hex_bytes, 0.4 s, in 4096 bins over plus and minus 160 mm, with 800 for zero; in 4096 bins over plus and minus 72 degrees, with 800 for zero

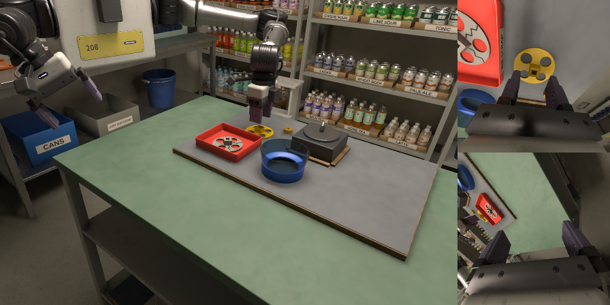R -318 265 611, 43 90 10, -82 44 -37, 94. L 106 390 874, 0 100 -1, 57 1 82, 46. Base. Camera 468, 1 51 86, 100 -2 0

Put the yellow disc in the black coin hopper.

8008008008008008000008058079477F4807802935800800800
